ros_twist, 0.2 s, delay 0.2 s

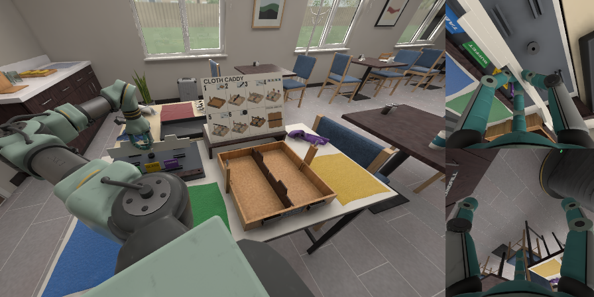R 335 -406 242, 0 0 -100, 0 100 0, 142, tips 0 -82 147, 71 41 147, -71 41 147. L 52 702 115, 0 0 -100, 27 96 0, 1, tips 0 11 147, 6 -5 145, -5 -5 146. Base. Head 58 40. Camera 67 73 545, 41 65 -64, 85 -53 0

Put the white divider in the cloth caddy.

right_twist: {linear: {x: 0.000, y: 0.000, z: 0.000}, angular: {x: 0.00, y: 0.00, z: 0.00}}
right_gripper: {position: 0.142}
right_thumb: {thumb_x: 0.000, thumb_y: 0.000, thumb_z: 0.000}
right_index: {index_x: 0.000, index_y: 0.000, index_z: 0.000}
right_middle: {middle_x: 0.000, middle_y: 0.000, middle_z: 0.000}
left_twist: {linear: {x: 0.014, y: -0.075, z: 0.028}, angular: {x: 0.00, y: 0.00, z: 0.00}}
left_gripper: {position: 0.012}
left_thumb: {thumb_x: 0.000, thumb_y: 0.000, thumb_z: 0.000}
left_index: {index_x: 0.000, index_y: 0.000, index_z: 0.000}
left_middle: {middle_x: 0.000, middle_y: 0.000, middle_z: 0.000}
cmd_vel: {linear: {x: 0.000, y: 0.000}, angular: {z: 0.00}}
head: {pan: 0.00, tilt: 0.00}
